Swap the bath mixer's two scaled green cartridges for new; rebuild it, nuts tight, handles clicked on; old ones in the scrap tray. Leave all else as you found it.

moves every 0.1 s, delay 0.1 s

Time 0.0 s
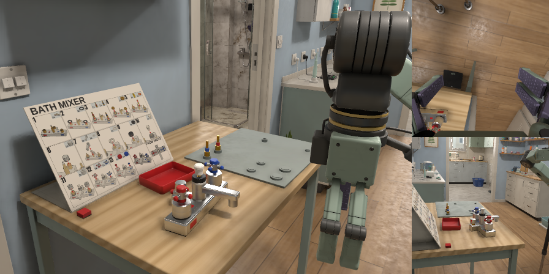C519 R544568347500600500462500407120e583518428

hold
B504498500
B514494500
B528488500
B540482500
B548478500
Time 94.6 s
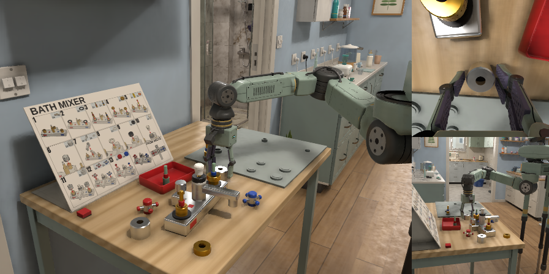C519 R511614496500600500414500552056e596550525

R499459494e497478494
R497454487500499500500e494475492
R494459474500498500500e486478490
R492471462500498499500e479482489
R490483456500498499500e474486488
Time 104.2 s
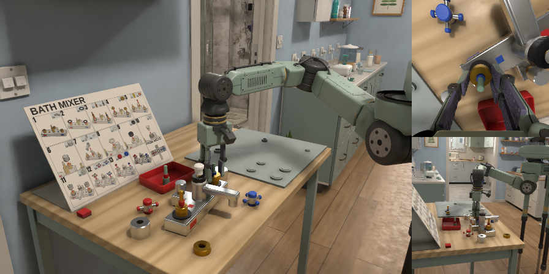C519 R505605471499600500432500427037e581544519

R500500500500448499500e498513503
R500500500500447500500
R500500500500446500500e498512502
R500500500500447500500
R500500500500447500500e497511501
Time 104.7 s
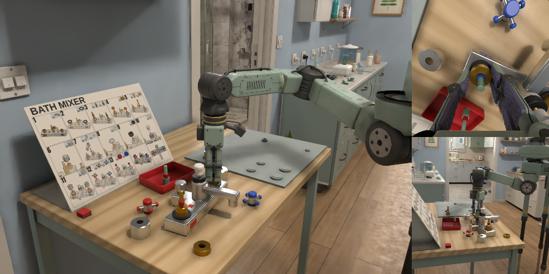C519 R505605470500600500516500401037e580551521

R500500500500447500500
R500500501501448500500e497508500
R500500501501448500500
R500500501500447500500e499508501
R499500500500448500500
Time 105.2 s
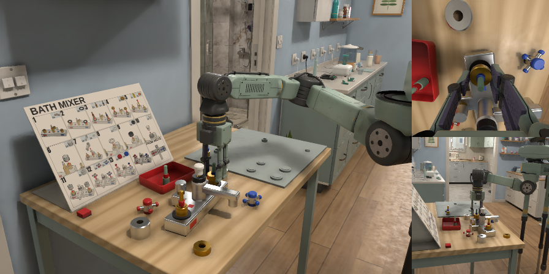C519 R505605470500600500592500461037e578557521

R499500500501447500500e497508500
R499500501501447500500
R499500501500447500500e501496500
R499500501500447500500e503488500
R499500500500448501500
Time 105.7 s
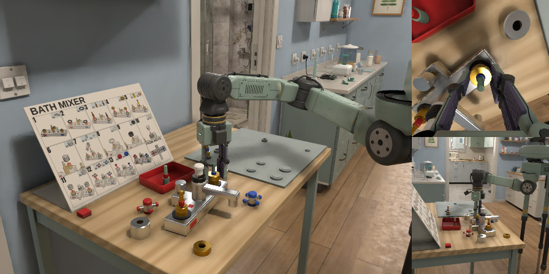C519 R505605470501600500582500557037e578557521

R499500500500447501500e499505500
R499500500500447501500
R499500500500448501500e499506500
R499500500500447501500
R499500500500451501500e499506500
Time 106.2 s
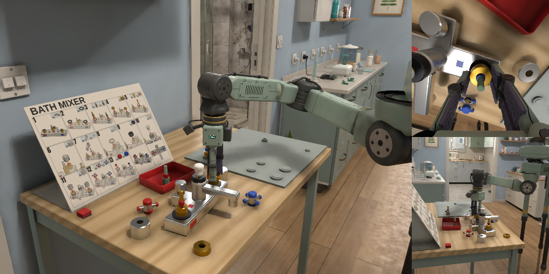C519 R505605470500600500495500600037e577561521

R499500500500469500500
hold
hold
hold
R499500500500501501514
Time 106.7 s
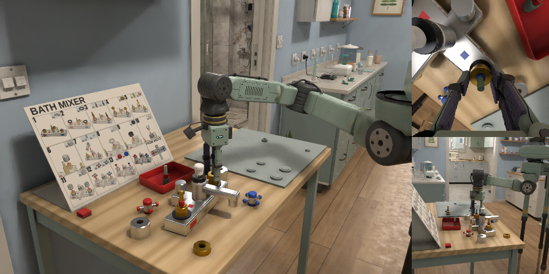C519 R505605470500600501468500595037e577562521

R499500500500505501509
R499500500499517500500e503488500
R500500499499530500500e506477500
R500499500500542500500
R500499500500549500500e502488499
